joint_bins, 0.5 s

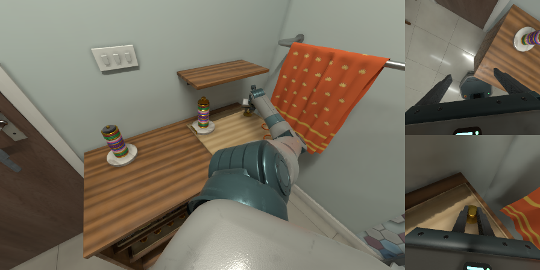R joints -37 52 69 72 37 -64 -156, 147 -1046 35, 15 -63 -77, -97 -23 0, 26. L joints 101 10 -77 83 -81 105 -104, 602 -27 305, 0 0 -100, 0 -100 0, 128. Torso joints 631. Base. Head -66 41. Camera 87 -81 604, 30 -69 -66, -92 -40 0

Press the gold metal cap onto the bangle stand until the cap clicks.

111 110 146 175 141 108 121 33 128 128 128 128 128 128 128 255 128 128 128 128 128 128
